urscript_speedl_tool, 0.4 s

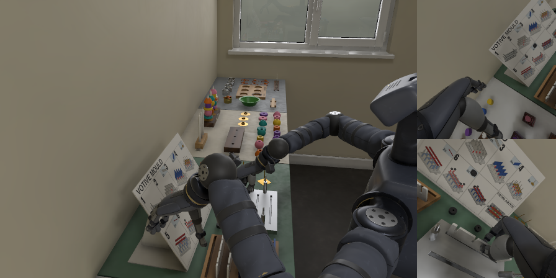R 123 739 1150, -4 100 4, -98 -5 21, 0, tips 15 39 125, 16 54 126, 6 45 66, -10 42 58, -21 41 53. L -66 536 671, 0 100 0, 85 0 -52, 96, tips 15 12 123, 21 -106 124, 4 -106 125, -13 -107 122, -28 -104 102. Base. Camera 813, 0 41 91, 100 1 0

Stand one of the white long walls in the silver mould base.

speedl(in_tool([0.001, 0.000, 0.010, 0.01, 0.06, 0.00]), a=5) # right
rq_move(255) # right
set_thumb([0.000, 0.000, 0.000]) # right
set_index([0.000, 0.000, 0.000]) # right
set_middle([0.000, 0.000, 0.000]) # right
set_ring([0.000, 0.000, 0.000]) # right
set_little([0.000, 0.000, 0.000]) # right
speedl(in_tool([0.000, 0.000, 0.000, 0.00, 0.00, 0.00]), a=5) # left
rq_move(0) # left
set_thumb([0.000, 0.000, 0.000]) # left
set_index([0.000, 0.000, 0.000]) # left
set_middle([0.000, 0.000, 0.000]) # left
set_ring([0.000, 0.000, 0.000]) # left
set_little([0.000, 0.000, 0.000]) # left
set_base([0.000, 0.000, 0.000])
